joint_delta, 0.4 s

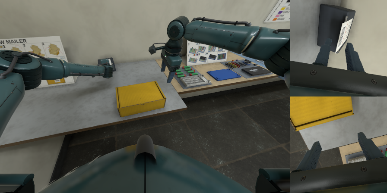R joints 103 27 -96 83 96 -86 -49, 544 -110 153, 14 3 -99, 96 25 15, 77. L joints 95 24 -127 66 24 -51 -159, 752 276 86, 88 34 -34, 33 11 94, 30. Torso joints 307. Base. Head 0 46. Camera 110 0 436, 70 0 -72, 0 -100 0

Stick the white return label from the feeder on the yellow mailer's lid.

L467464506386521564471500
